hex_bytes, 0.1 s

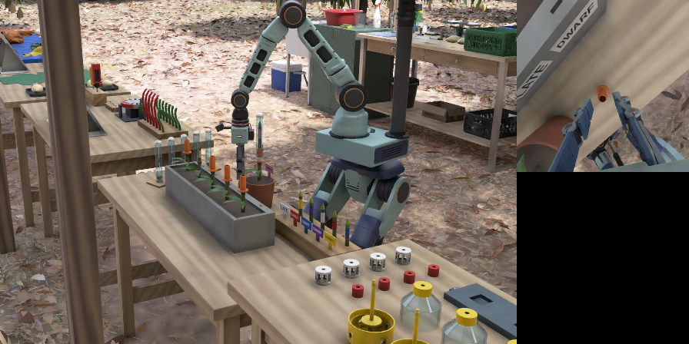R -62 765 2336, 0 100 0, 5 0 100, 40. Camera 1550, 0 31 95, 100 -1 0

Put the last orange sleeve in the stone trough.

80280088C800800800B51
